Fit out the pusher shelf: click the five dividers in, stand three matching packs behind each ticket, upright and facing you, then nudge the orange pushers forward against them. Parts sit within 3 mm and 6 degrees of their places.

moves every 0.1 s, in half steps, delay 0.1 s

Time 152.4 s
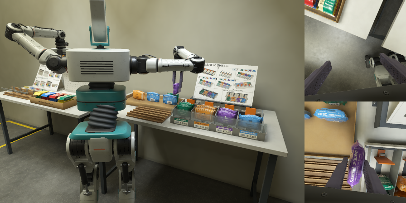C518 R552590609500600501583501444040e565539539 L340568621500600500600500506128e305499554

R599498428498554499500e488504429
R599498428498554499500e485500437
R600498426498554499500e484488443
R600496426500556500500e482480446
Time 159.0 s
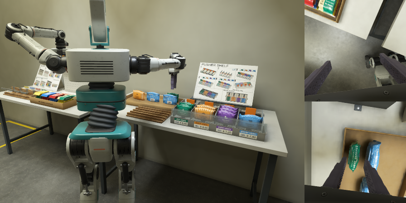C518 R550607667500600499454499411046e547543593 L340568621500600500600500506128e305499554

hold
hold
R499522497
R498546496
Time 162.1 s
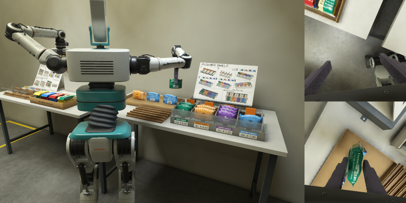C518 R553591654501600500505500400040e555539582 L340568621500600500600500506128e305499554

R513498442500436500500
R513498442499436502500
R511498441497438501500
R511498441498438499500
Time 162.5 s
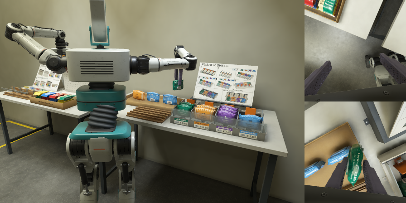C518 R556591641500600501551500414040e561540569 L340568621500600500600500506128e305499554

R513498442500436500500
R513498442499436502500
R513498442499436502500
R513498442499436502500
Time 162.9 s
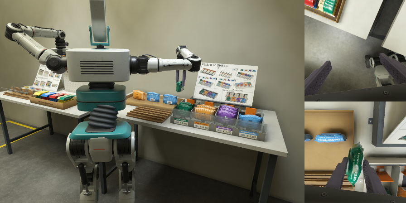C518 R558591628500600500585500448040e564540556 L340568621500600500600500506128e305499554

R513498442498436499500
R513498442498438499500
R513496442500438500500e502506444
R513496442499436502500e501508446
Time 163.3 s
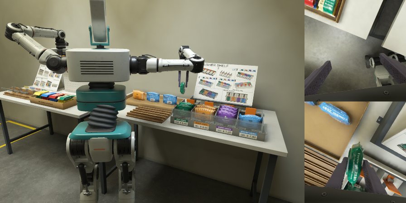C518 R561590615501600500600499493040e566540543 L340568621500600500600500506128e305499554

R511498441499436502500e498506447
R511498441500436500500e494502445
R513498442498436499500e490504444
R513498442498436499500e491500447
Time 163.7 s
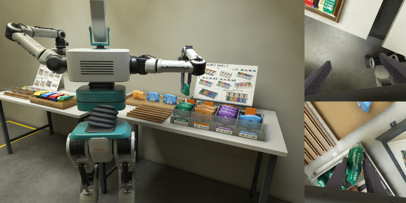C518 R564590602500600501591499541040e565541530 L340568621500600500600500506128e305499554

R513498442499436502500e485482441 Le500500500
R512498444499438502500e482476442
R509498447498442499500e480474445
R509498459498454499500e483478459
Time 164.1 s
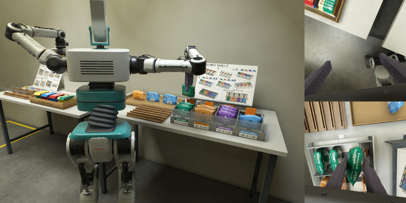C518 R567590589500600500562500578040e561539518 L340568620500600500600500506128e305499554

R506498471500468500500e487490471
R504498486500484500500e494498487
Re499500497
hold
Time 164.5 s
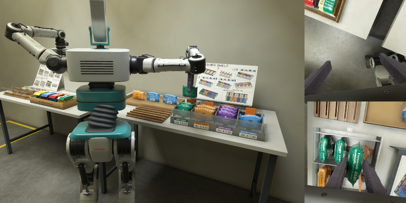C518 R568589584500600500545500589040e559536511 L340568620500600500600500506128e305499554

hold
R500526500
R500552500
R500568500499498502500
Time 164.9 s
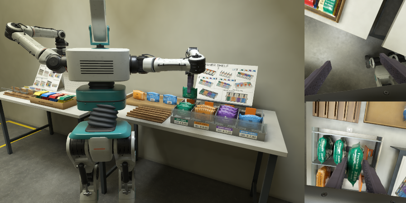C518 R568593584500600500545500589040e559536511 L340568620500600500600500506128e305499554

R500574500
R500570500
R500560500e500504500
R500550500e501510498
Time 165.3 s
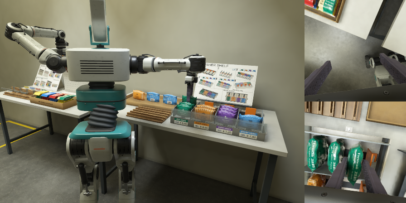C518 R568609584500600499545501589040e558535510 L340568621500600500600500506128e305499554

R500540500
R500520500
R498506499
hold
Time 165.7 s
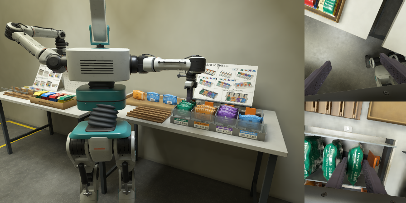C518 R568616584500600500545500589040e559536511 L340568621500600500600500506128e305498554

hold
R500502500500500500506
hold
hold
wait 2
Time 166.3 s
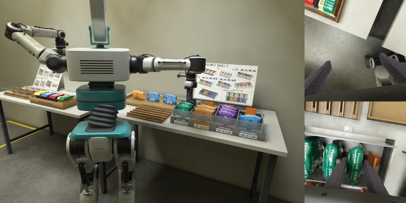C518 R568616584500600500545500589046e559536511 L340568620500600500600500506128e305498554

hold
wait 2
R500470500
R498440503
R478428524500502500500
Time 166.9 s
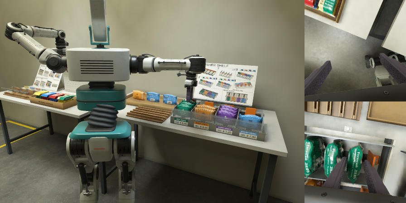C518 R568612584500600500545500589046e559536511 L340568621500600500600500506128e305498554

R453434549500504500500
R433460574500504500500e526510568
R420488587500504500500e529516593
R414502593500504500500
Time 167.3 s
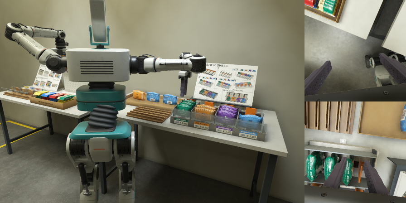C518 R557601596500600500547500588046e562536519 L340568620500600500600500506128e305499554

R413504594500504500500
R413504594500506500500
R413504594502506501500
R414504593502504501500
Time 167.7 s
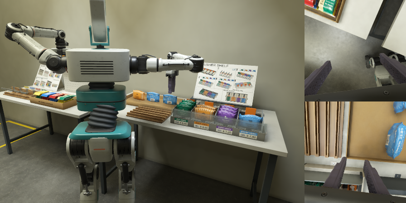C518 R537601617500600500551500586046e566540545 L340568621500600500600500506128e305499554

R414502593502504501500
R413502594502506501500
R415502595e454506615
R414502593502504501500e445502607
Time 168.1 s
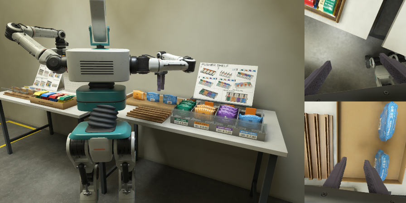C518 R518602637500600499554501584046e560544572 L340568621500600500600500506128e305499554

R414502593502506501500
R414504593
R415502595503504499500
R415502595503504499500
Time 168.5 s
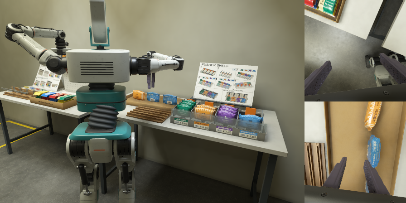C518 R499602657500600499557501582046e545545595 L340568621500600500600500506128e305500554

R416504594503504499500
R417506592503504499500
R423508586503504499500
R444518564502504501500
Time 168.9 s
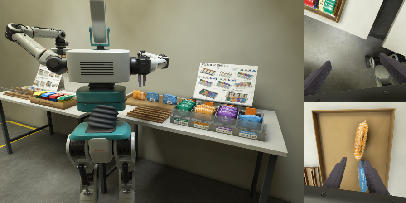C518 R480603677500600499560501580046e522544612 L340568621500600500600500506128e305500554

R470528538
R489522517
hold
R502500501503500499500
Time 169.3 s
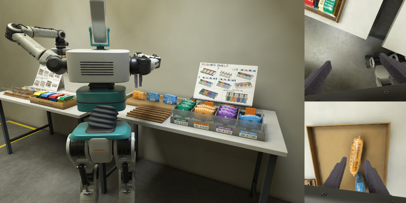C518 R474607684500600499561501579046e507545618 L340568621500600500600500506128e305500554

hold
hold
R502524501500498500500
R502546501500496500500
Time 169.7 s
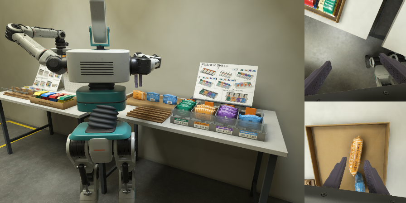C518 R474608684500600500561500579046e508545617 L340568621500600500600500506128e305500554

R500558500
R500558500
R500554500
R500542500
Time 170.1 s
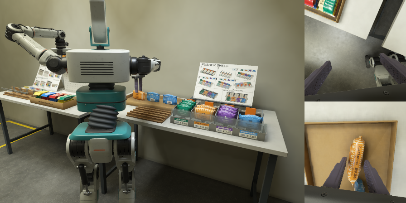C518 R474620684500600500560500580046e507550617 L340568621500600500600500506128e305500554

R500524500
hold
hold
R500500500
R500500500500500500492
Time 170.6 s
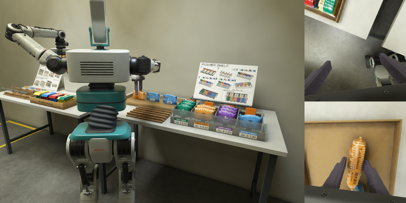C518 R474625684500600500560500580046e507553617 L340568621500600500600500506128e305500554

hold
R500500500
hold
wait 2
R500474500
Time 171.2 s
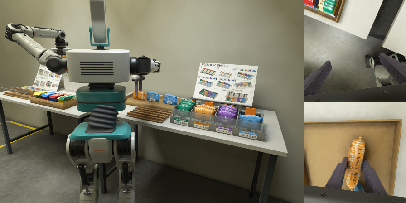C518 R474625684500600500560500580040e507553617 L340568621500600500600500506128e305500554

R500442500
R500408500
R501388498
R510382492
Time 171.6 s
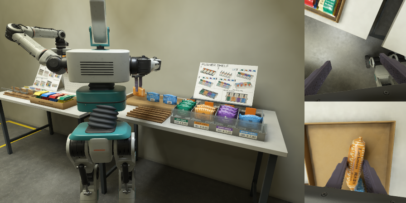C518 R474614684500600500560500580040e508548617 L340568621500600500600500506128e305500554

R524394477
R551432452500498500500
R575470429
R589492419499496502500
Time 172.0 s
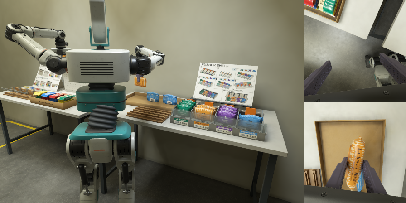C518 R480592679500600501559499581040e516538614 L340568621500600500600500506128e305500554

R588498416
R589500414497496501500
R589500414
R589500414498496499500
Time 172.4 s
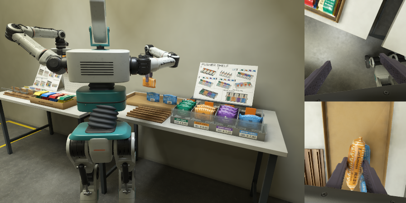C518 R499591661500600501557499582040e540540600 L340568621500600500600500506128e305500554

R588500416498496499500
R588500416497496501500
R588500416497496501500
R588500416
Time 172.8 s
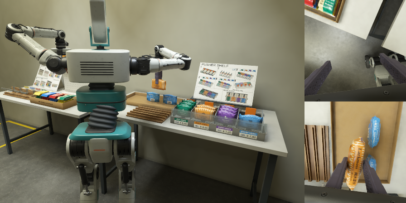C518 R519590643500600501555499584040e556542580 L340568621500600500600500506128e305500554

R588498416498496499500
R590498417
R588498416498496499500
R588498416
